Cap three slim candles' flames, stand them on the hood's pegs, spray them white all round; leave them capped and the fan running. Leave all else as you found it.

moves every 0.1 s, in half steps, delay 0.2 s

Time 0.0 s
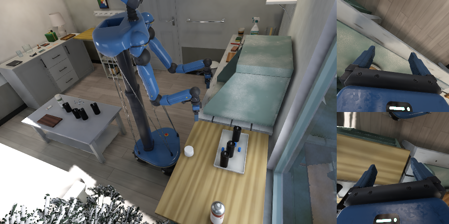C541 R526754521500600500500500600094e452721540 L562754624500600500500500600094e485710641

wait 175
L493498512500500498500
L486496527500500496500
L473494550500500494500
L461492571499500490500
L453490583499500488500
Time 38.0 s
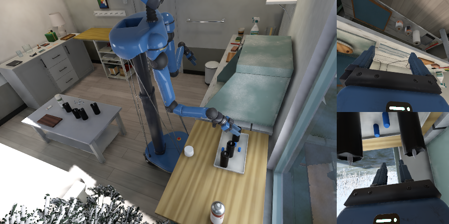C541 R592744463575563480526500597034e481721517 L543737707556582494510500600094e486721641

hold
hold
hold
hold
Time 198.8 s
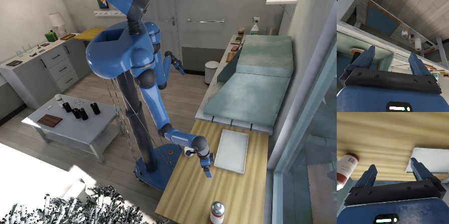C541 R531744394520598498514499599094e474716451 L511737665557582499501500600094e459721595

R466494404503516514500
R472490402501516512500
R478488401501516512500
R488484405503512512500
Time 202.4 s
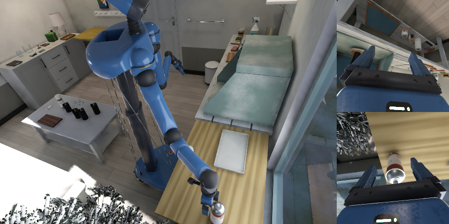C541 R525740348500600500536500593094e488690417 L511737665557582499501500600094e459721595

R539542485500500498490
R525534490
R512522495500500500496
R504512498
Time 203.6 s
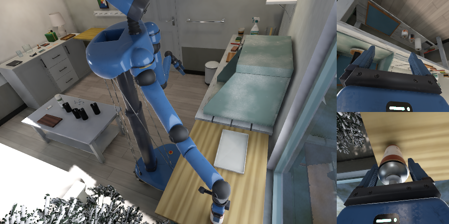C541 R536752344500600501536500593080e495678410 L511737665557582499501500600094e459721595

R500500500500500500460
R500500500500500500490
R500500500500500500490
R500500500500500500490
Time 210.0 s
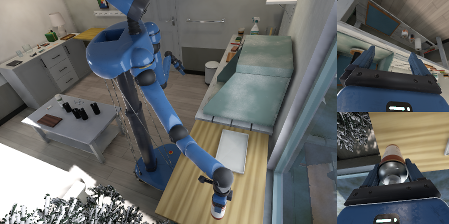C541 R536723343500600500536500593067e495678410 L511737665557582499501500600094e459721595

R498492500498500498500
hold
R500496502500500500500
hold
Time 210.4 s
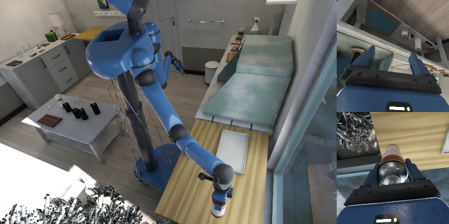C541 R536720344501600500536500593067e494679411 L511737665556583499501500600094e459721595

hold
hold
R498496500
hold
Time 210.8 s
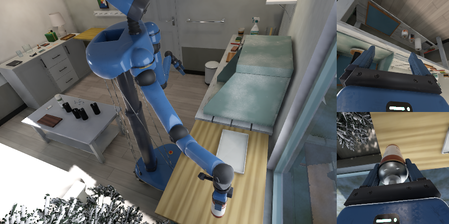C541 R536721344500600500536500593067e495679410 L511737665556583499501500600094e459721595

hold
B500501501
B503509504
B508523510
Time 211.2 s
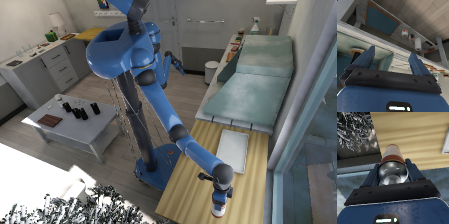C541 R536721344500600500536500593067e495679411 L511737665557582499501500600094e459721595

B513537517
B517547522
B519553524
B519555525
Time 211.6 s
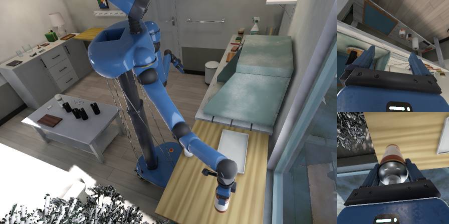C541 R546722357501600501532499595067e505678428 L509735677557582502498499600094e461721610

B518552524
B515545521
B512534516
B507522510
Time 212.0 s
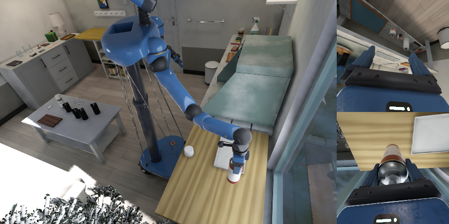C541 R569720393500600499525501597067e521679456 L507738709556583505490501600094e463721635

hold
hold
hold
hold
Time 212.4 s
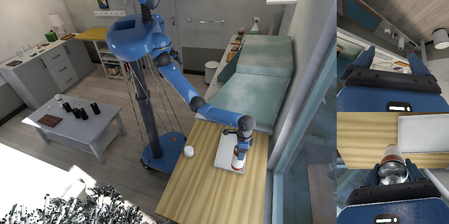C541 R574720404500600499523500597067e524679463 L505737719556583506488501599094e463721641

hold
hold
hold
hold
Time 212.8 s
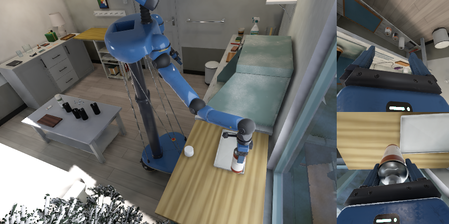C541 R573721402500600500523499597067e524679463 L505736716556582507488500599094e463721641

hold
hold
hold
hold
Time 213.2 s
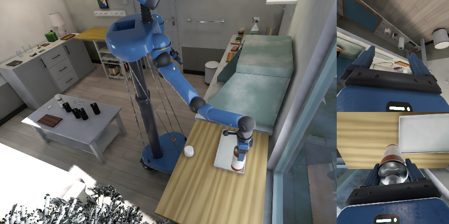C541 R574720403500600500523500597067e524679463 L505737718556583507488500599094e463721641

hold
hold
hold
hold
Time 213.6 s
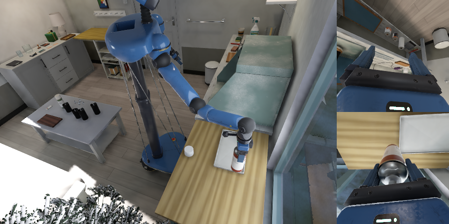C541 R574721403500600500523500597067e524679463 L505737717556582507488500599094e463721641

hold
hold
hold
hold
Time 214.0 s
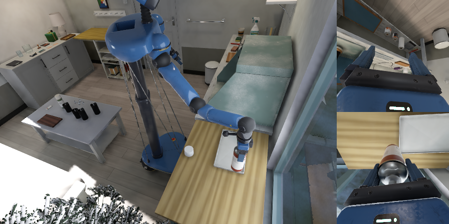C541 R574721403500600500523500597067e524679463 L505737717556582507488500599094e463721641

hold
hold
hold
hold
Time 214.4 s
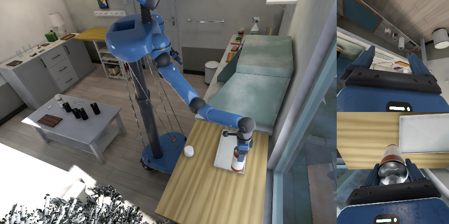C541 R574721403500600500523500597067e524679463 L505737717556583507488500599094e463721641

hold
hold
L511496491500502498497
L523488477500504496489
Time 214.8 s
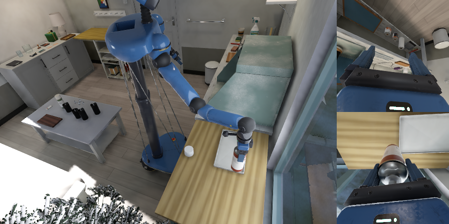C541 R574721403500600500523500597067e524679463 L505737717556582507488500599094e463721641

L543480456500508494500
L560470437501512490479
L568464426499514488500
L571462422499514488470
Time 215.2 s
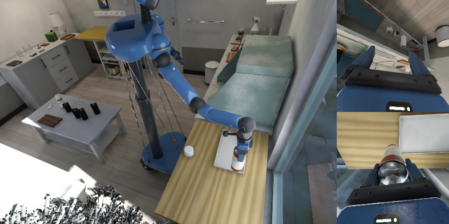C541 R574721403500600500523500597067e524679463 L512733710559580505492500600094e463721636

L571462422499514488500
L569462422499514490461
L567458422499512490500
L563456420497512488475
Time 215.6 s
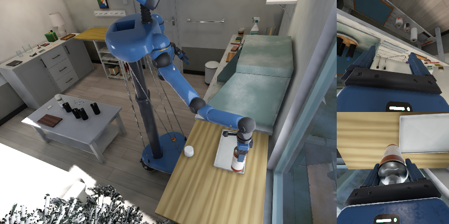C541 R574721403500600500523500597067e524679463 L528725693566575498502501600077e462722631

L561456417497512488500
L561454417499512490491
L561454417499512490500
L561454417497512490491
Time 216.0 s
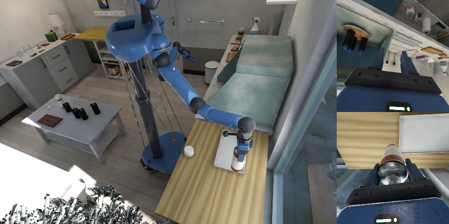C541 R574721403500600500523500597067e524679463 L541717677570571492510501599045e461722629

L561454419497512490500
L561454419497512490491
L563454418497510490500
L563454418495510490491
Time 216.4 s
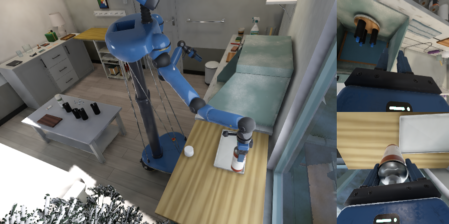C541 R574721403500600500523500597067e524679463 L556706656574565484520501598020e465722632

L561452417497508490500
L559452417497508490492
L555452415497508488500
L551450415497506488500
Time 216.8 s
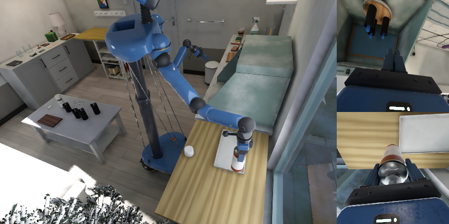C541 R574721403500600500523500597067e524679463 L569696638577559478527502596001e475720634

L549448415497506488500
L549450413497506488500
L547450413497506488500
L545450412497506488500
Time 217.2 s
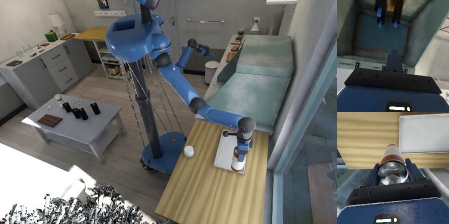C541 R574721403500600500523500597067e524679463 L581685618581552473531501595000e487718631

L545448412497506488500
L545448414495506488500
L543450416495504488500
L539456424497504488500
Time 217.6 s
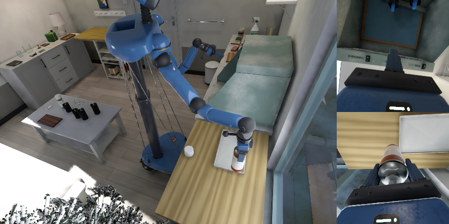C541 R574721403500600500523500597067e524679463 L592674598584544468535501594000e499713623

L527466444498504492500
L516478465498504496500
L507490484498502496500
hold
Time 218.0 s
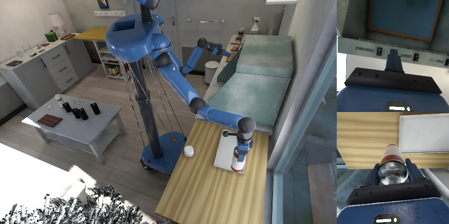C541 R574721403500600500523500597067e524679463 L599665583586537465538500592000e506709617

hold
L498498504
hold
hold
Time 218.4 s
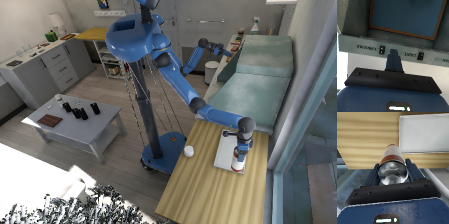C541 R574721403500600500523500597067e524679463 L600665582586536464539500592000e506709617

L498498504
hold
L498498504
hold
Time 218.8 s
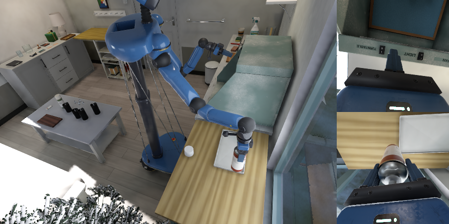C541 R574721403500600500523500597067e524679463 L600665582586536464539500592000e506709617

hold
hold
hold
hold
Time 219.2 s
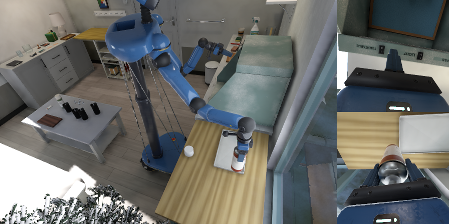C541 R574721403500600500523500597067e524679463 L600665582586536464539500592000e506709617

hold
hold
hold
hold
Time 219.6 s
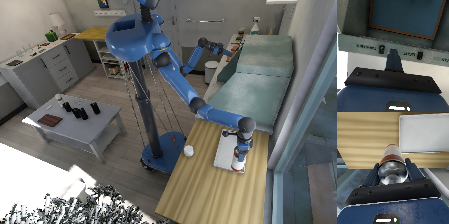C541 R574721403500600500523500597067e524679463 L600665582586536464539500592000e506709617

hold
hold
hold
hold
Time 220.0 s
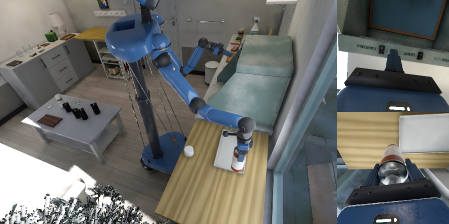C541 R574721403500600500523500597067e524679463 L600665582586536464539500592000e506709617

hold
hold
hold
hold
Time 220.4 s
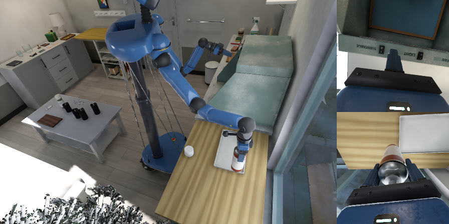C541 R574721403500600500523500597067e524679463 L600665582586536464539500592000e506709617

hold
hold
hold
hold
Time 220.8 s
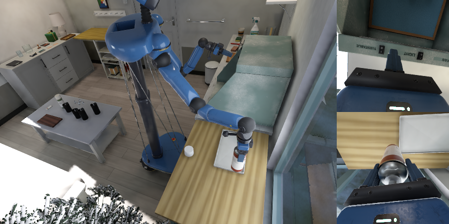C541 R574721403500600500523500597067e524679463 L600665582586536464539500592000e506709617

hold
hold
hold
hold
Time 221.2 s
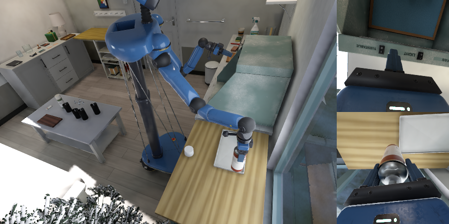C541 R574721403500600500523500597067e524679463 L600665582586536464539500592000e506709617

hold
hold
L499498490
L500498474
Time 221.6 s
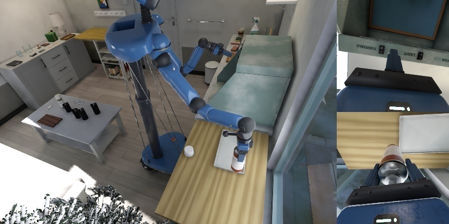C541 R574721403500600500523500597067e524679463 L600665582586536464539500592000e506709617

L502500458
L507500452500500502500
L516498461
R500496504 L521498475
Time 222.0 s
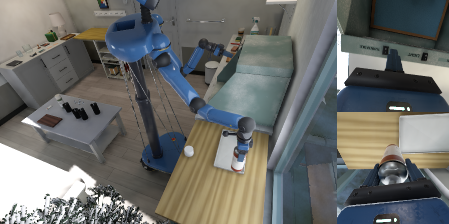C541 R574721403500600500523500597067e524679463 L601665576586536464539500592000e507708613

R501502516500504498500 L519500489
R502512532498508494500 L512500497
R501524558498514492500 L508498498
R499534580499518488500 L508498498
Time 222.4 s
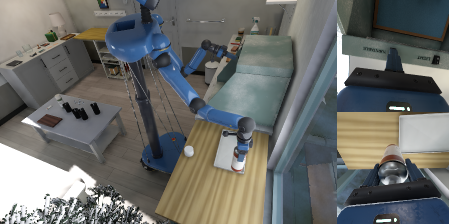C541 R574722405502600500525500597067e523683466 L605665570586537464539500592000e509706610

R494538594497522486500 L508496498
R488538599499522488500 L510496499
R482532601499522488500 L512496497
R478528601499520488500 L512498497
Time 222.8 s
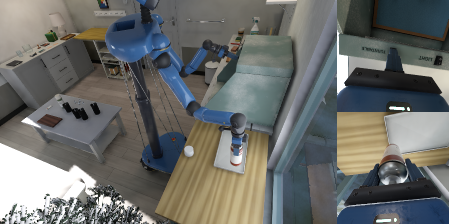C541 R573730423511599497538499592067e515701482 L607664569586537464539500592000e510705610

R474524601501520490500
R472522599500518492500
R470520596502516494500 L500502502
R464518596502516494500 L490506505
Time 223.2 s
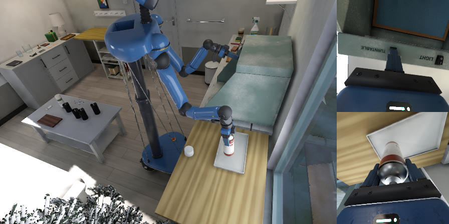C541 R567736445518598494552496585067e502714499 L607664569586537464539500592000e511704610

R460512598502516496500 L477506511
R454508599504514496500 L467508518
R450504599504514496500 L460528532500506498500
R448502599506512498500 L457554544500510498500
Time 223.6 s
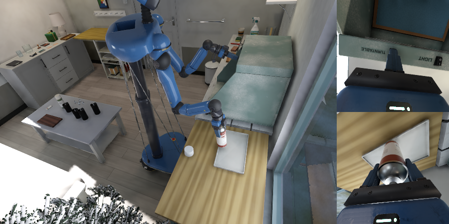C541 R560740467521597493562492578067e487720515 L605665570586537464539500592000e508707611

R450502601508510500500 L461574550500512498500
R454502601508510500500 L467582550500514498500
R454502599508508500500 L469584550500514498500
R454502599510506503500 L467584550500514498500
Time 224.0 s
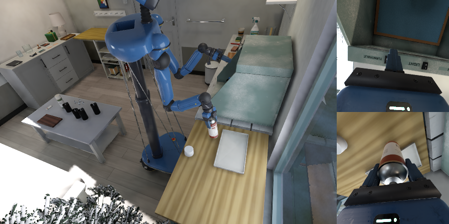C541 R548742489522598495569488571067e471721525 L596678580583536458546499589000e492716622

R456502602512506505500 L465584550500514498500
R456500604512506505500 L465584550498512498500
R460500606512504505500 L463582550498512498500
R464500606512502505500 L463582552498512500500
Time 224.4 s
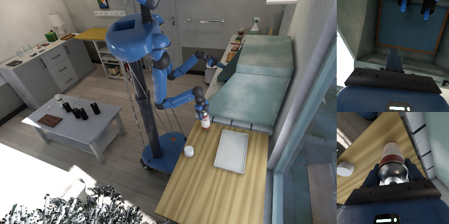C541 R538742511519598501573485566067e455719527 L589697591579534449555499584000e474721629

R468500608514500507500 L463582552496510500500
R473500611514498507500 L463580552496510500500
R479502611514498509500 L463578554496510500500
R483504613514498509500 L463578554496510500500
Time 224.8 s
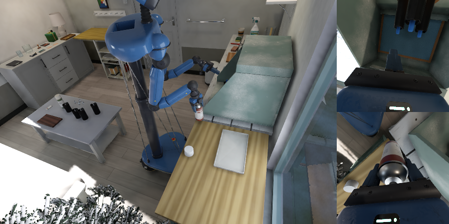C541 R531743532516598508575483564067e449718521 L582713601575533442561500579000e463722630

R491504616514496509500 L463578554496510498500
R497504614511494511500 L461578554496508498500
R505506615511494511500 L461580556496506498500
R513506615511494511500 L463580554496506500500
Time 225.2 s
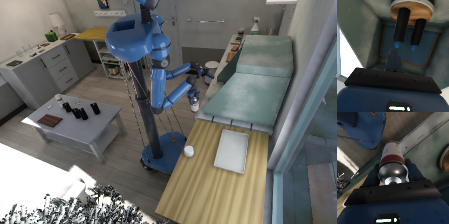C541 R527744559508598518575482564067e460720514 L572733615570529435567503574000e455721628

R519508613509492511500 L465580552498506500500
R528510610507492510500 L467582552
R534510608507492510500 L469586550
R538510606505492510500 L471588548
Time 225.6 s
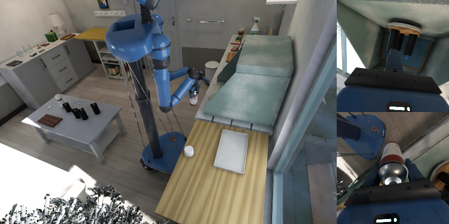C541 R529746581500597524574484566067e472722521 L565748625568527431570504571000e456721627

R542512605503492510500 L473590547502498500500
R546512603503492510500 L477592545504496502500
R550514599503492510500 L478596541506494502500
R552514597503490510500 L480596541508494502500
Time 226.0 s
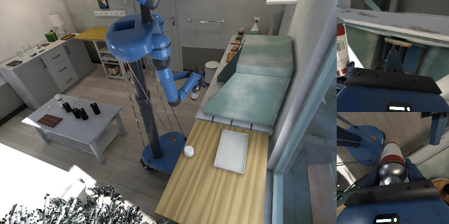C541 R537750606489596526570489570067e492719540 L558771637568527432570503571000e463722631

R557514595501492510500 L482592537508492504500
R557514593501492510500 L484584533508492504500
R553512583502492508500 L489562523506494504500
R550510573500494508500 L493538514504496502500
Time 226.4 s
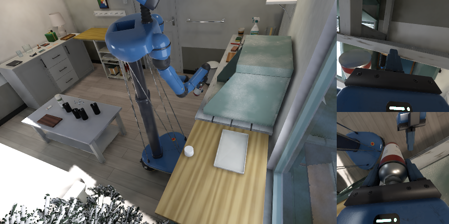C541 R548755627479594525567495574067e507709557 L553791646571531437566501575000e471721640

R541506558500494506500 L496520506
R530500542
R519498523502498502500 L498500498
R510494509
